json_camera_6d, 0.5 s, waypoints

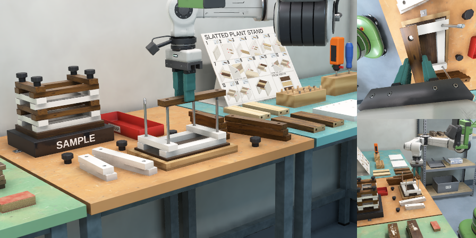R 16 -61 1552, 3 97 24, -61 -17 77, 29. Base. Camera 1280, -3 -97 -23
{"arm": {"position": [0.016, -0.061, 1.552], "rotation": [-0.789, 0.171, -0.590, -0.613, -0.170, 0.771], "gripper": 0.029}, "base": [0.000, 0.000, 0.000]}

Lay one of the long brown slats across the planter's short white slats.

{"arm": {"position": [0.018, 0.003, 1.567], "rotation": [-0.789, 0.171, -0.590, -0.613, -0.170, 0.772], "gripper": 0.000}, "base": [0.000, 0.000, 0.000]}
